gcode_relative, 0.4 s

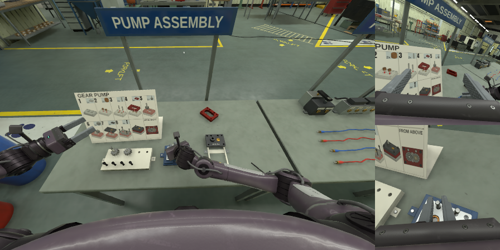R 472 65 70, 68 33 -66, 43 -90 -1, 17. L 457 393 282, 75 -66 -7, -63 -74 24, 110. Base. Camera 130 0 674, 62 -3 -78, -4 -100 0

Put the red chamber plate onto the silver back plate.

T1 G91 G1 X0.2 Y0.2 Z63.5
